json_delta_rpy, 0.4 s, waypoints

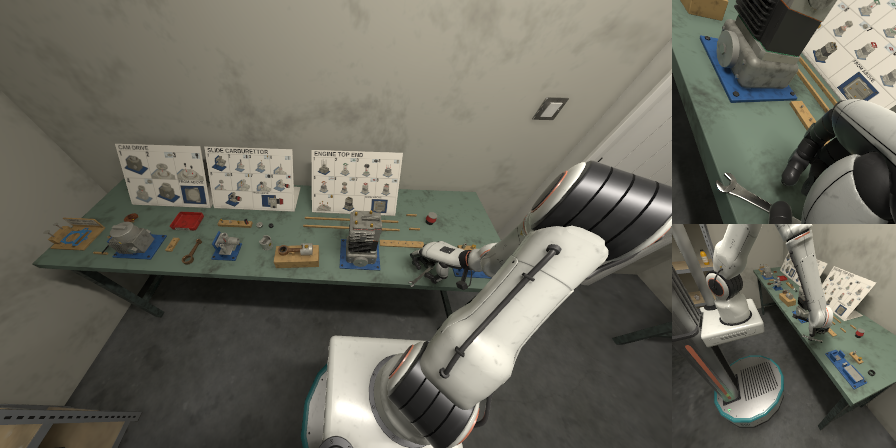R 471 -161 826, 0 10 -100, 77 64 6, 8, tips 24 46 154, 25 88 156, 9 61 105, -14 57 94, -30 55 85. Base. Head 3 49. Camera 18 159 1632, 65 4 -76, 5 -100 0

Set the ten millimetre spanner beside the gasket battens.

{"arm": {"position": {"x": -2.7, "y": -2.2, "z": -28.5}, "rotation": {"roll": 0.2, "pitch": 0.3, "yaw": -1.1}, "thumb": {"thumb_x": -0.1, "thumb_y": -0.7, "thumb_z": 0.2}, "index": {"index_x": -0.1, "index_y": 0.2, "index_z": 0.1}, "middle": {"middle_x": 0.6, "middle_y": 0.2, "middle_z": -0.1}, "ring": {"ring_x": 0.0, "ring_y": 0.0, "ring_z": 0.1}, "little": {"little_x": 0.3, "little_y": 0.1, "little_z": -0.5}}, "base": {"forward": 0.1, "left": -0.2, "turn_left": 0.0}, "head": {"pan": 0.1, "tilt": 0.0}}
